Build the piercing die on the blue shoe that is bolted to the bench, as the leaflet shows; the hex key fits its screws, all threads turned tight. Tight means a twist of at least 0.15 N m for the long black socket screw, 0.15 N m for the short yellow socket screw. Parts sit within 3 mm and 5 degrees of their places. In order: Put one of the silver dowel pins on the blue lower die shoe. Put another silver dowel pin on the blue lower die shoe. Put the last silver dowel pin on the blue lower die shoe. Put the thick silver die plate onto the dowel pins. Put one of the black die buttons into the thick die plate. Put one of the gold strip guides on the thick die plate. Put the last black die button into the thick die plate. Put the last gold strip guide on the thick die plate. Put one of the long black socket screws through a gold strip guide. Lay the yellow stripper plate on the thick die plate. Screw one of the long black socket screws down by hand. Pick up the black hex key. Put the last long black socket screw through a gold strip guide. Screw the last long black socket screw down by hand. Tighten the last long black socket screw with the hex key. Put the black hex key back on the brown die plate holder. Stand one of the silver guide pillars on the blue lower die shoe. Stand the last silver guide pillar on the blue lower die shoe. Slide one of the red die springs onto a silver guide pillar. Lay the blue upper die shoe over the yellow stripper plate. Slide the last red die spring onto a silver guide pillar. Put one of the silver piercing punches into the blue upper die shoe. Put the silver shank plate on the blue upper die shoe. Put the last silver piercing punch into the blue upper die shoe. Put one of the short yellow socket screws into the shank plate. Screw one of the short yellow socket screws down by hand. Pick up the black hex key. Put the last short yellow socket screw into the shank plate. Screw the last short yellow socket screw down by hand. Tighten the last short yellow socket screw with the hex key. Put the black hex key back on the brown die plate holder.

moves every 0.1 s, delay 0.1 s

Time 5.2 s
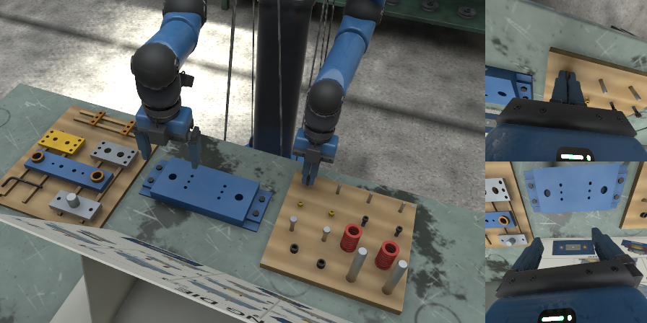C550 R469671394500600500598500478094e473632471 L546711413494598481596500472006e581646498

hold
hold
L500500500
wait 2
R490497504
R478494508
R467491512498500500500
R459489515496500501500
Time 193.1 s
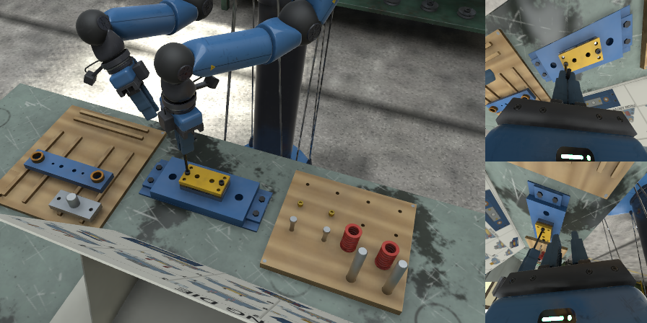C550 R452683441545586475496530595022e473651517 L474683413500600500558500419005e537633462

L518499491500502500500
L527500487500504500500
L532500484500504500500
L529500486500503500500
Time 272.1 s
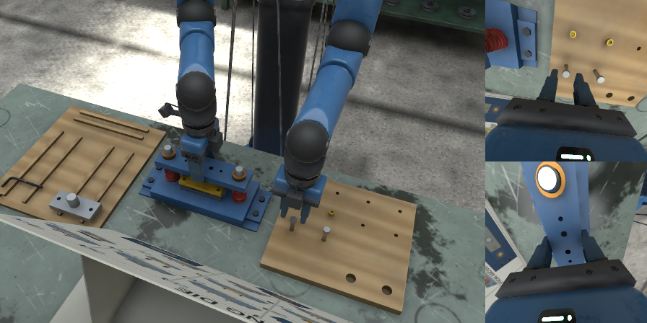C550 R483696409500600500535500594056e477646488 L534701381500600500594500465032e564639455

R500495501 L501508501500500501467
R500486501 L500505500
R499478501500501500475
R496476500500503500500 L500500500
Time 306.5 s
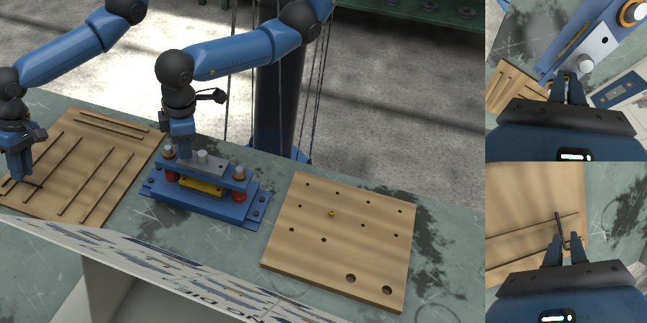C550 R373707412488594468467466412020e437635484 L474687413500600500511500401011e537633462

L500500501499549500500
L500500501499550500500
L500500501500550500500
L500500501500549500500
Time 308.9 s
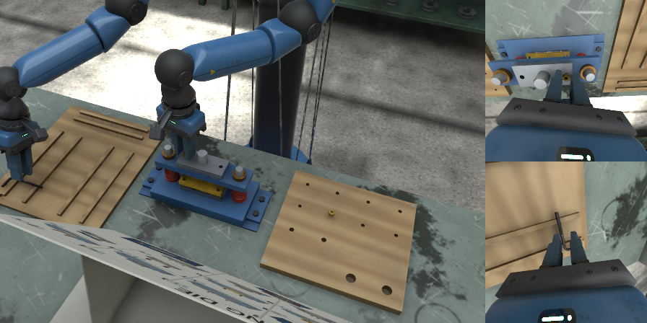C550 R373707412488594468467466412020e437635484 L474687413500600500413500549019e537633462

L500499500500446500500
L500499500501447500500
L501500500501447500500
L501500500500446500500
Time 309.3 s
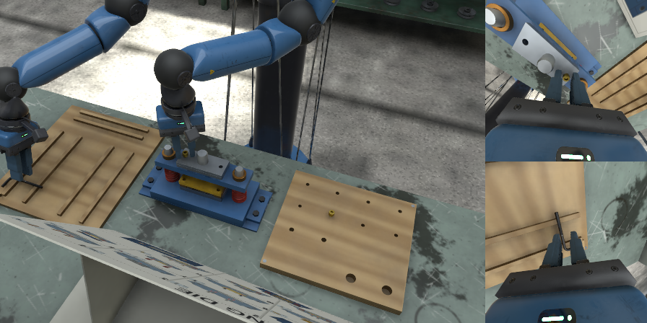C550 R373707412488594468467466412020e437635484 L473687413500600500404500471019e536632462

L500500500500446500500
L500500501500446500500
L500499501500446500500
L500499500500446500500
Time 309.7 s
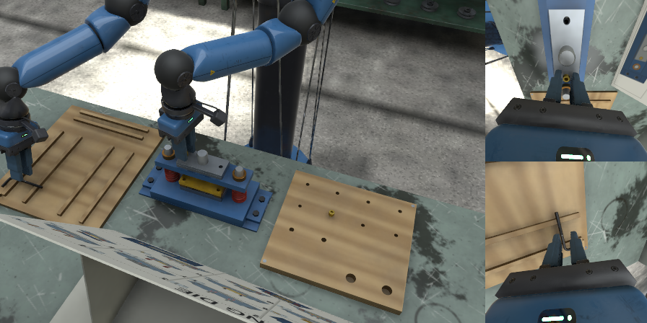C550 R373707412488594468467466412020e437635484 L474687413500600500457500410019e537633462

L500500500500446500500
L500500500500446500500
L500500500501447500500
L500499500501446501500
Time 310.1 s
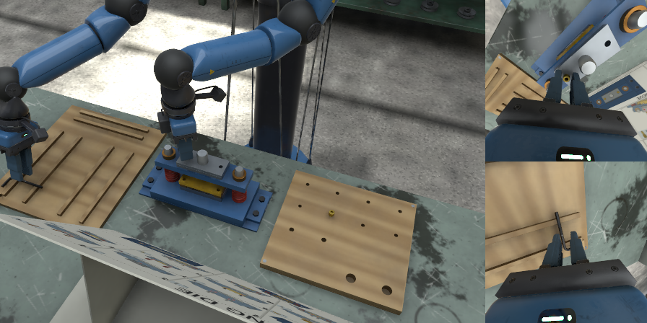C550 R373707412488594468467466412020e437635484 L473687413500600499538499408019e536632462

L501499500500446500500
L501500500500446500500
L500500501500447500500
L500500501500447500500
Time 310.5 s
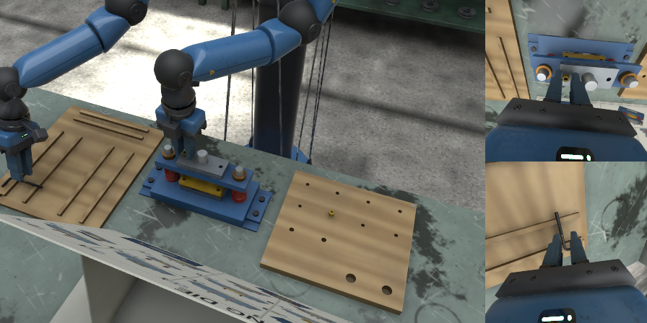C550 R373707412488594468467466412020e437635484 L474687413500600500594500466019e537632462

L500499500500446500500
L500499500500446500500
L500500500500446500500
L500500500500446501500
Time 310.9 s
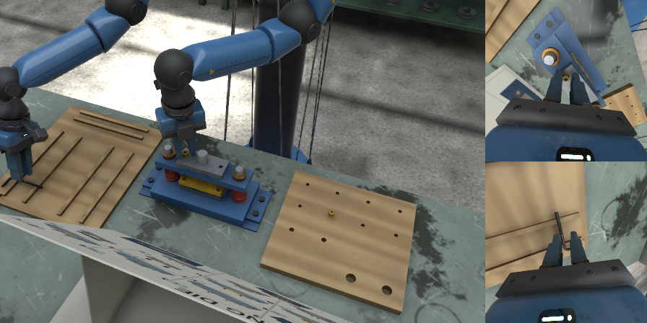C550 R373707412488594468467466412020e437635484 L474687413500600500589500546019e536632462

L500500500500446501500
L501500500500446500500
L500499500500446500500
L500499500500447500500
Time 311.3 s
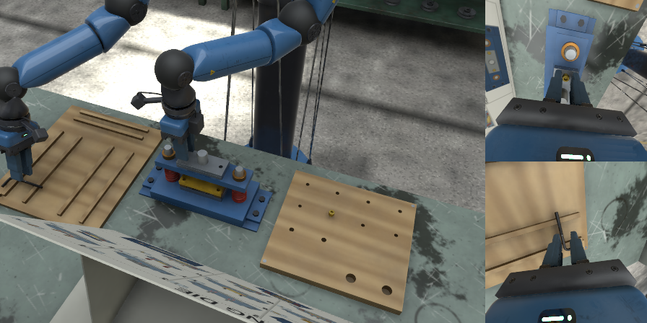C550 R373707412488594468467466412020e437635484 L474687413500600500526500597019e537633462

L500500501500450500500
L500500501500469500500
L500500500500490500500
hold
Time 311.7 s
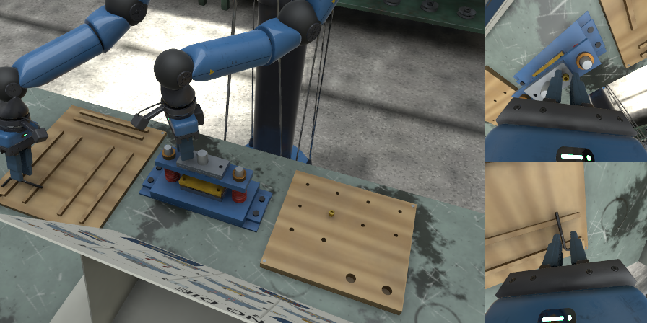C550 R373708412488594468467466412020e437635484 L473687413500600500460500592019e536633462

L501499500500500500480
hold
L500500500
hold
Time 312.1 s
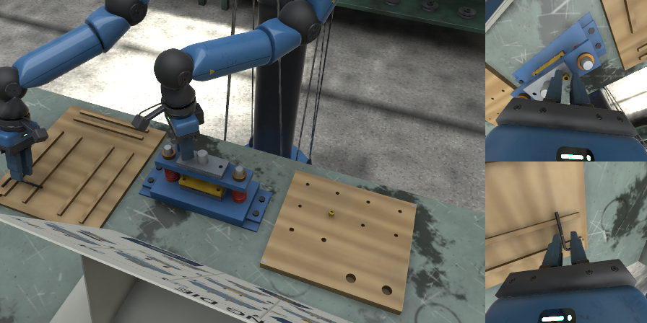C550 R373707412488594468467466412020e437635484 L474687413500600500459500591019e537633462

hold
hold
L500500500500504500500
L500500500500523500500
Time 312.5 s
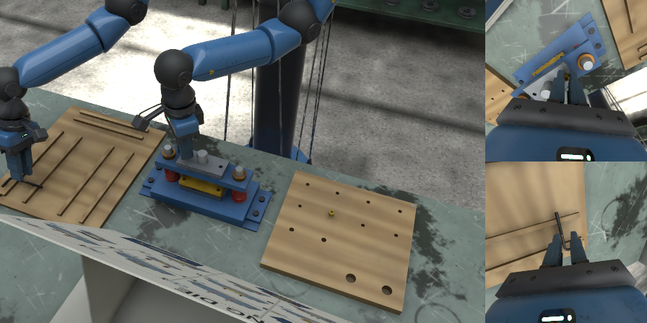C550 R373707412488594468467466412020e437635484 L474687413500600500459500591011e536632462

L500500500500543500500
L500500501500552500500
L500500501500554500500
L500500501500554500500
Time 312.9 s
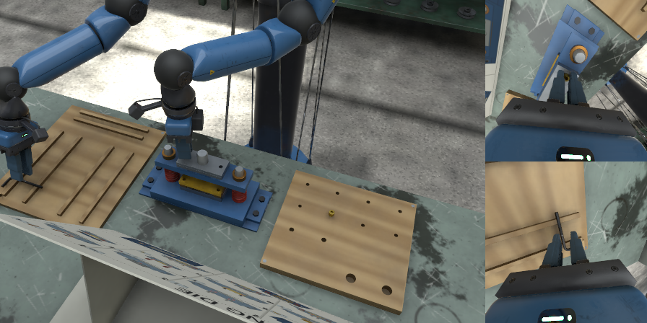C550 R373707412488594468467466412020e437635484 L474687413500600500513500599011e536632462

L500500501500553500500
L500500501500554500500
L500500501500554500500
L500500501500554500500
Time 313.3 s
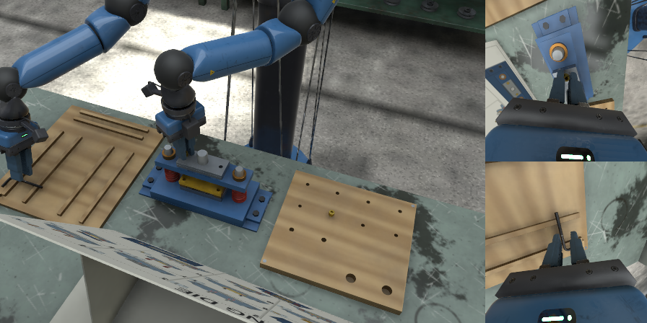C550 R373708412488594468467466412020e437635484 L473687413500600500582500558011e537632462

L500500501500554500500
L500500501500554500500
L501500501500554500500
L501500501500554500500
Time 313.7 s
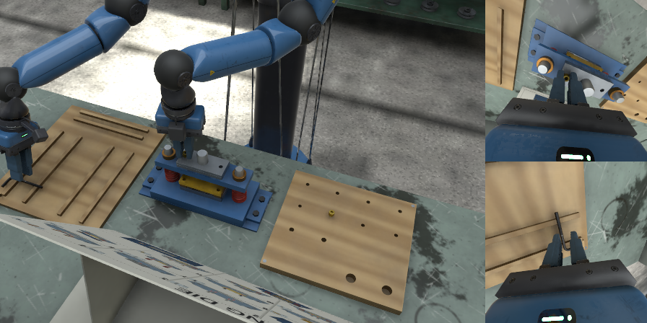C550 R373708412488594468467466412020e437635484 L473687413500600500598500479011e536632462

L501500501500554500500
L501500501500554500500
L501500501499553500500
L501500501499553500500
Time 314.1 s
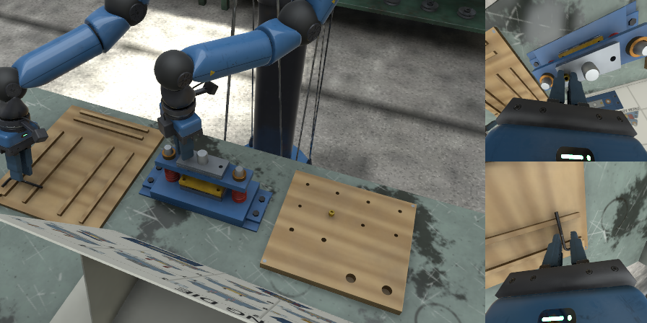C550 R373708412488594468467466412020e437635484 L473687413499600500550500413011e537632462

L501500501500554499500
L501500501500554499500
L501500501499554500500
L501500501500554500500
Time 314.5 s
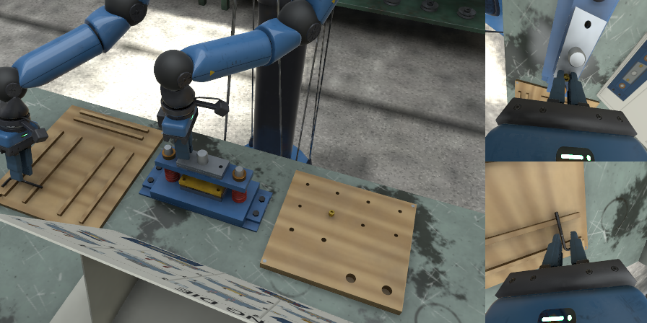C550 R373708412488594468467466412020e437635484 L473687413500600500470500404011e536632462

L501500500500554500500
L501500500499554500500
L501500500499553500500
L501500500500554500500
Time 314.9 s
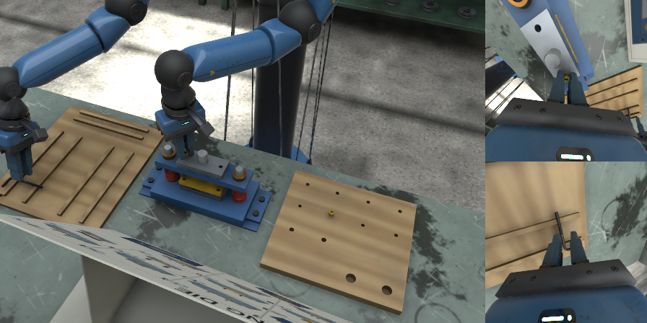C550 R373707412488594468467466412020e437635484 L473687413500600500409500458011e537633462

L501500500500554500500
L501500500499554500500
L500500500499550500500
L500500500500531500500
